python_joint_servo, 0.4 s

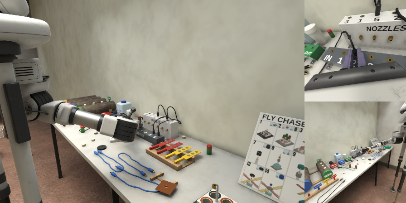R joints 63 74 -108 112 3 -49 80, 861 -8 66, 91 8 -42, 9 -100 0, 13. Torso joints 621. Base. Camera -111 -803 504, 80 56 -22, 57 -82 -4
arm.servo_j([1.099, 1.286, -1.882, 1.958, 0.049, -0.851, 1.401])
arm.gripper.move(0.013)
torso.move(0.621)
base.move(0.000, 0.000, 0.000)

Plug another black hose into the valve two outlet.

arm.servo_j([1.074, 1.282, -1.901, 1.913, 0.111, -0.840, 1.374])
arm.gripper.move(0.000)
torso.move(0.620)
